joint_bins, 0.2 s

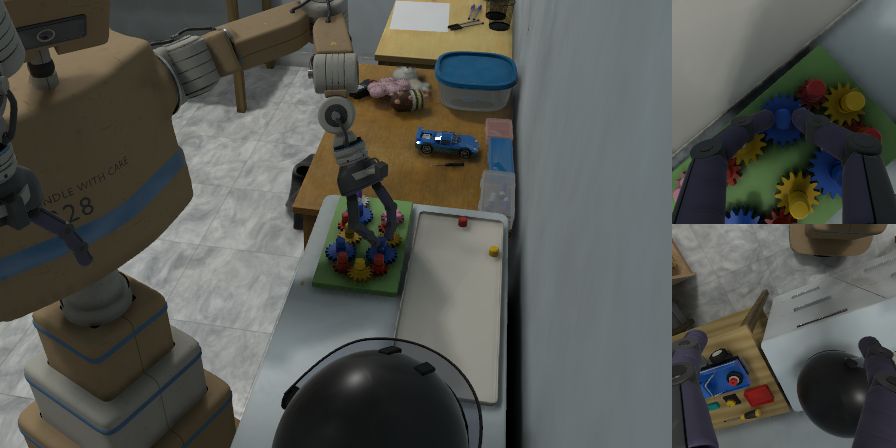R joints 167 12 -146 85 -85 72 37, 344 -277 357, 0 0 -100, 0 100 0, 126, tips 0 -74 146, 0 74 147. L joints 117 71 -118 130 -56 -19 -141, 412 341 62, 51 -14 -85, -27 -96 0, 14, tips 0 15 146, 0 -16 146. Torso joints 434. Base. Camera 921 -544 856, -45 66 -60, 83 56 0

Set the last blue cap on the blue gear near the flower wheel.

128 128 128 128 128 128 128 255 128 128 128 128 128 128 124 128 127 128 131 125 126 0 128 128 128 128 128 128 128 128 128 128
